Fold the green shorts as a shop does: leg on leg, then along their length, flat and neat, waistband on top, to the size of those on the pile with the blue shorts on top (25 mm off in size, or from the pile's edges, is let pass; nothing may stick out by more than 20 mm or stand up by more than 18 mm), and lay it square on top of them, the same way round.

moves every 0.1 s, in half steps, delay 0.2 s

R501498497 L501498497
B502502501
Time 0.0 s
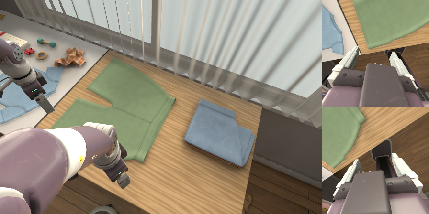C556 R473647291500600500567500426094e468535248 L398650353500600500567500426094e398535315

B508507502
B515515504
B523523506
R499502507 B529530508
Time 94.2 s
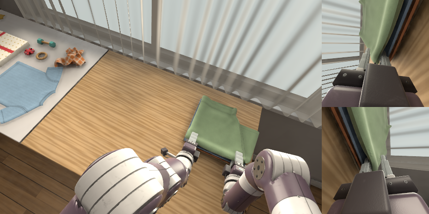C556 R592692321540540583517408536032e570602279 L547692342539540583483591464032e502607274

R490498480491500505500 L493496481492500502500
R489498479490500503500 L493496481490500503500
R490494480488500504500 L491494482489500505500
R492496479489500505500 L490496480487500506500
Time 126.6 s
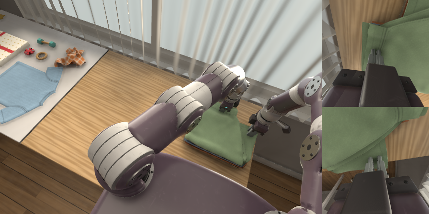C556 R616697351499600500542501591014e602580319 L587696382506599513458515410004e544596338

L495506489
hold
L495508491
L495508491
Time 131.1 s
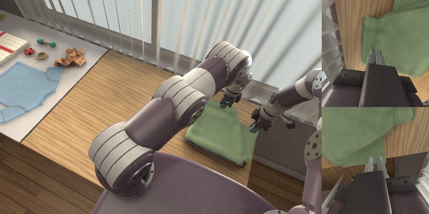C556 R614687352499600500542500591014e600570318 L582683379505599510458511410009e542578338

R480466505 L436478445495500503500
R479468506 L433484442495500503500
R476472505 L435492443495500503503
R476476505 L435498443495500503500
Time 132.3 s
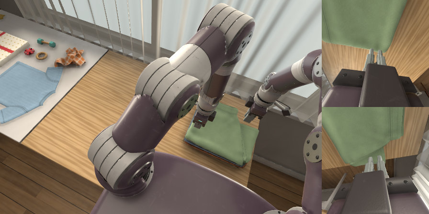C556 R602672356500600500542500591014e591558316 L548679349502600502458502409016e533555334

R491498500 L493508490
hold
L498500496
hold
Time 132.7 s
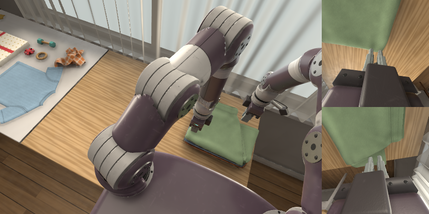C556 R599672356500600500542500591014e589558317 L546682346501600500458501409014e534557334

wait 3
L499502503498500501504
L501504506498500501512
L504510512
L505514513501500502509
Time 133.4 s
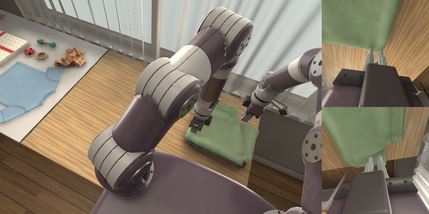C556 R599672356500600500542500591014e589558317 L546682346501600500458500409018e534557334

L502518513
L501522511500500500508
L501524506
L501522502502500499503
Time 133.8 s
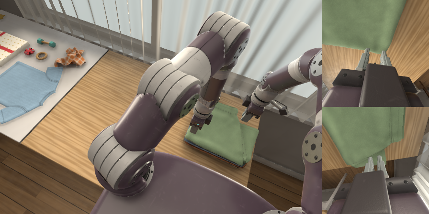C556 R599672356500600500542500591014e589558317 L547685349499600499458499409035e534561336

L500518500
L500514500500500500500
hold
hold
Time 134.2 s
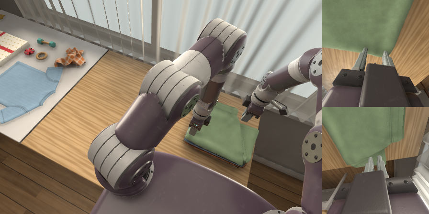C556 R599672356500600500542500591014e589558317 L547690351500600500458500409046e535566338

L499498498
hold
L499500498
L499504498
L499508498
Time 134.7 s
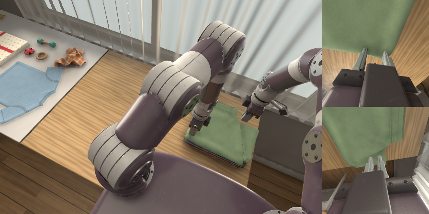C556 R599672356500600500542500591014e589558317 L547692351500600499458499409046e536567338

L499510498
L497510499
L497510499
L499510498
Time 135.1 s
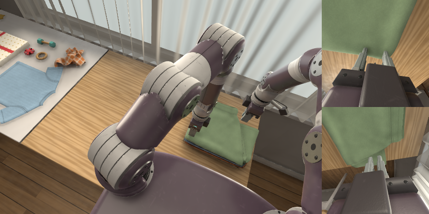C556 R599672356500600500542500591014e589558317 L547694351500600499458499409046e536568339

L499510498
L499510498
L499510498
L498510496
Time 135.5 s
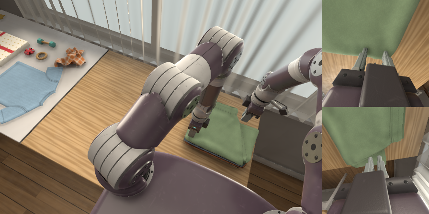C556 R599672356500600500542500591014e589558317 L547696351500600499458499409046e536571339

hold
hold
hold
L499510498
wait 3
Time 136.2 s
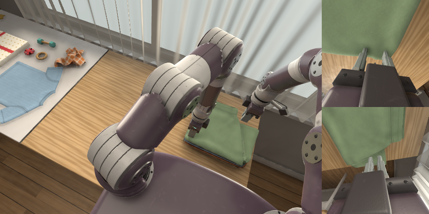C556 R599672356500600500542500591014e589558317 L547696351500600499458499409046e536572339

hold
hold
L498508496
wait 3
L497510499
hold
hold
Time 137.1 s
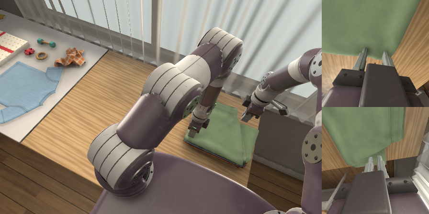C556 R599672356500600500542500591014e589558317 L547696351500600499458499409046e536571339

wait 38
L498510496
hold
hold
hold
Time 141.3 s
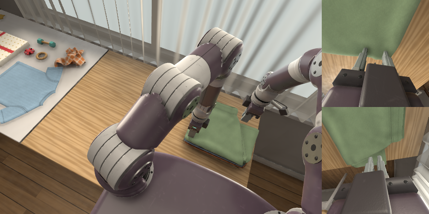C556 R599671356500600500542500591014e589558317 L547696351500600499458499409046e536572339

hold
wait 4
L499496498
L497492499
L499486503
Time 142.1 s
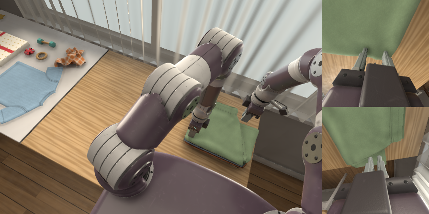C556 R599671356500600500542500591014e589558317 L547696351500600499458499409046e536572339

L500474504
L505466509
L506464517
L511466526
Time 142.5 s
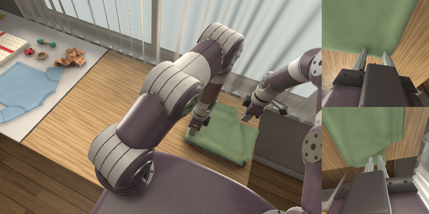C556 R599672356500600500542500591014e589558316 L547692352500600499458499409046e536568339

L514472531
L515478539
L517486543
L518494545
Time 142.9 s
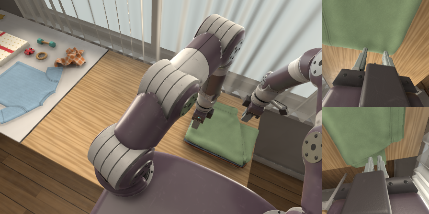C556 R599671356500600500542500591014e589558316 L550686357500600500458500409046e534563339

L518502545502500499500
L516510541
L515516535
L512520528
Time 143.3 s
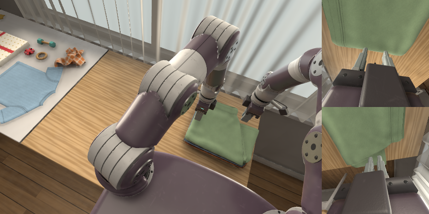C556 R599671356500600500542500591014e589558316 L554685368500600500458500409046e533566342

L508522521
L505522513502498499500
L501520506
L501516502
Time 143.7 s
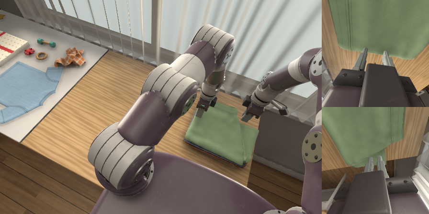C556 R599672356500600500542500591014e589558316 L557690374500600500458499409046e533573344

L501512502
hold
hold
L499498498
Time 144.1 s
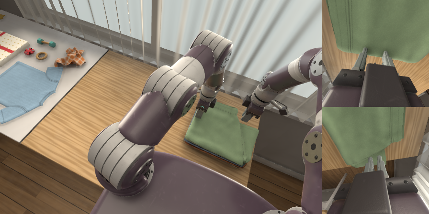C556 R599672356500600500542500591014e589558316 L557693375500600500458500409046e534577345

hold
L499500498
L499504498
L499510498
L499512498
L499512498
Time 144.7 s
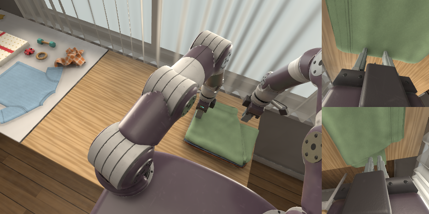C556 R599672356500600500542500591014e589558316 L557694375500600500458500409046e534578345

L498512496
L499512498
L497512499
L497512499
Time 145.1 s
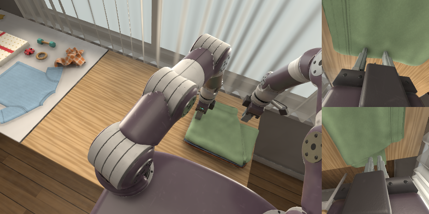C556 R599672356500600500542500591014e589558316 L557696374500600500458500409046e534580345

hold
hold
hold
L496512497
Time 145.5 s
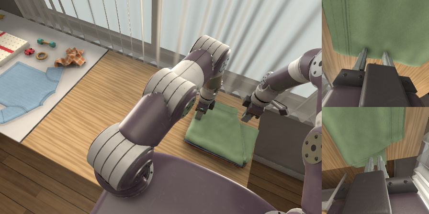C556 R599671356500600500542500591014e589558317 L557697375501600500458500409046e534581346

hold
hold
L496510497
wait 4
L497512499
hold
L496510497
hold
hold
hold
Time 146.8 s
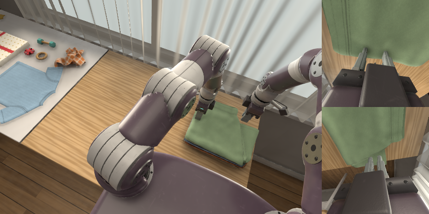C556 R599671356500600500542500591014e589558317 L557697375501600500458500409046e534581346

L496512497
hold
hold
hold
L496510497
hold
hold
L496512497
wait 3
L496510497
hold
L496512497
hold
hold
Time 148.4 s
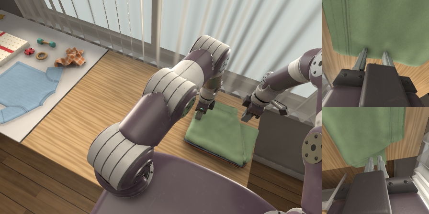C556 R599671356500600500542500591014e589558317 L557697375501600500458500409046e534581346

hold
hold
hold
L496510497
hold
L496512497
hold
hold
hold
hold
hold
hold
hold
L496510497
hold
L496512497
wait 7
L496510497
hold
L496512497
hold
hold
hold
hold
hold
hold
R499498498500500500504 L496502497
R498496496500500500511 L496494497
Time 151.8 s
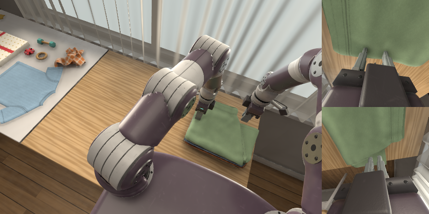C556 R599671356500600500542500591014e589558317 L557697375501600500458500409046e534581346

R497492495 L496480497
R495488491500500500510 L496466497
R495486489 L497456495
R494486487500500500512 L497450495501500502508
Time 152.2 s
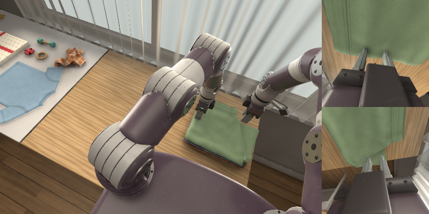C556 R599671356500600500542500591025e589557316 L557695375500600500458500409046e534579345

R495486489 L496446496
R495484489500500500513 L493444495500502500514
R495484489 L492446493
R495484489500500500513 L489446492500500500508
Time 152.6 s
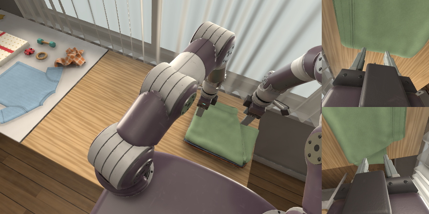C556 R598668354500600500542500591047e588554315 L557685374500600501458501409054e533569343

R494484487 L488450490
R494484487500500500510 L488454490498500501508
R496484488 L488458490
R497488490500500500507 L487462491501500502508
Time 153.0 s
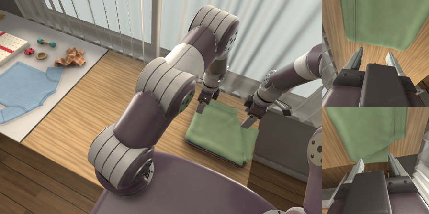C556 R597665351500600500542500591073e588551313 L554673372500600501458501409070e530559341

R496488493 L487470491
R495490491500500500504 L488476490498500501508
R496492493 L491482491
R498494496 L495486494
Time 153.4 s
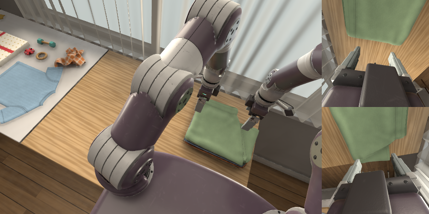C556 R596662350500600500542500591090e587548311 L552665371500600501458501409086e527552338

hold
R499498498 L499496498
hold
hold
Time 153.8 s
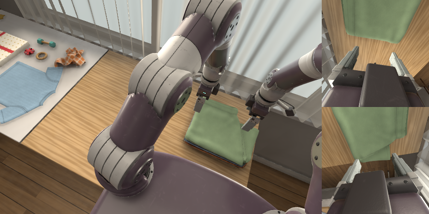C556 R596661349500600500542500591094e587547310 L551663370499600500458500409094e526549337

B499500500
B493500500
B482500500
B468500500
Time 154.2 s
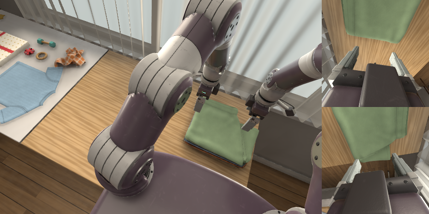C556 R596661349500600500542500591094e587547310 L551663369499600500458500409094e526549337

B456500501
B447500501
B441500500
B438500500
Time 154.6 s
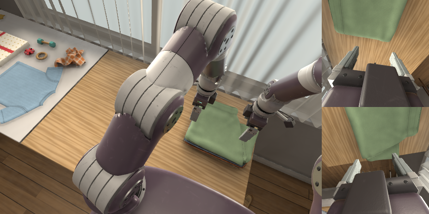C556 R590661335500600500542500591094e581546298 L544663356499600500458500409094e521549325

B438500501
B440500501
B447500500
B456500500
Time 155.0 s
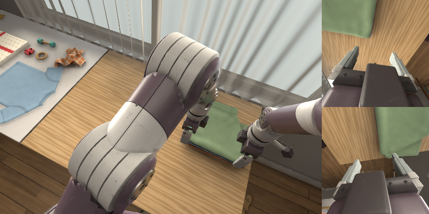C556 R580661313500600500542500591094e571547275 L535663334499600500458500409094e510549301

B468500500
B479500500
hold
hold
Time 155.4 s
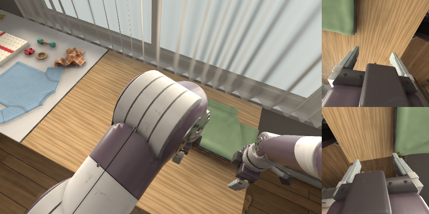C556 R572661294500600500542500591094e563547257 L526662315500600501458500409094e502550284

hold
hold
hold
hold
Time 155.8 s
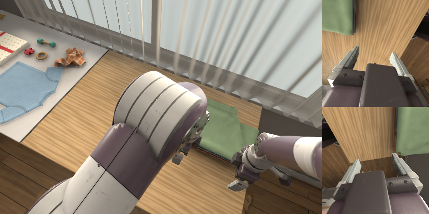C556 R572662295500600500542500591094e563547256 L527663315499600500458500409094e502550282

hold
hold
hold
R499498498
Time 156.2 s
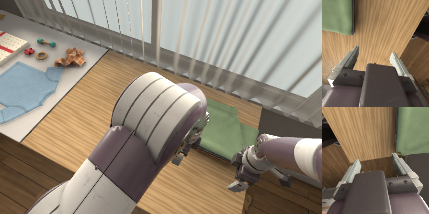C556 R572661294500600500542500591094e563547255 L526662314499600500458500409094e502549282

hold
hold
hold
hold
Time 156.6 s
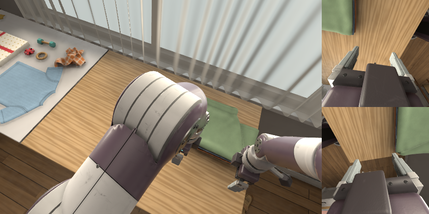C556 R572661294500600500542500591094e563547255 L526663315499600500458500409094e502549282

hold
hold
hold
hold
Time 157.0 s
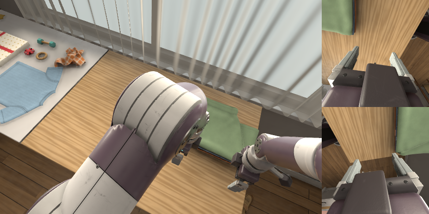C556 R572661294500600500542500591094e563547255 L526663315499600500458500409094e502549282

hold
hold
hold
